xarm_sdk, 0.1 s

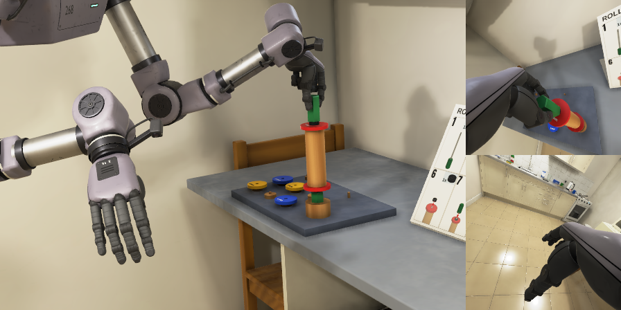R 307 -393 229, 24 -2 -97, 28 -96 9, 96, tips 15 -12 123, 26 105 124, 5 106 125, -16 106 122, -40 102 103. L 480 352 296, 0 0 -100, -31 -95 0, 12, tips 15 -26 124, 22 -64 125, 5 -44 71, -11 -40 63, -27 -38 57. Base. Camera 702 -1442 623, -22 95 -24, 97 21 -7
right.set_servo_cartesian([307.4, -393.0, 228.6, 174.8, -12.8, 17.3])
right.set_gripper_position(850)
right.move_thumb(15.0, -12.0, 123.1)
right.move_index(25.9, 105.4, 124.4)
right.move_middle(5.0, 106.3, 125.3)
right.move_ring(-16.1, 106.2, 121.7)
right.move_little(-39.7, 102.0, 103.2)
left.set_servo_cartesian([480.5, 351.8, 295.9, -180.0, 0.0, -17.9])
left.set_gripper_position(110)
left.move_thumb(14.7, -26.3, 124.3)
left.move_index(21.9, -63.8, 125.5)
left.move_middle(5.0, -43.7, 71.2)
left.move_ring(-11.4, -40.1, 63.3)
left.move_little(-27.1, -37.7, 56.9)
base.move(0.0, 0.0, 0.0)

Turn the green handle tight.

right.set_servo_cartesian([307.1, -392.7, 228.7, 174.8, -12.8, 17.3])
left.set_servo_cartesian([481.4, 353.0, 296.0, -180.0, 0.1, -45.4])
left.set_gripper_position(0)
left.move_thumb(15.9, -39.3, 121.6)
left.move_index(21.0, -51.0, 121.7)
left.move_middle(5.0, -43.7, 69.0)
left.move_ring(-11.3, -40.1, 61.3)
left.move_little(-27.1, -37.7, 55.0)
base.move(0.0, 0.1, 0.0)
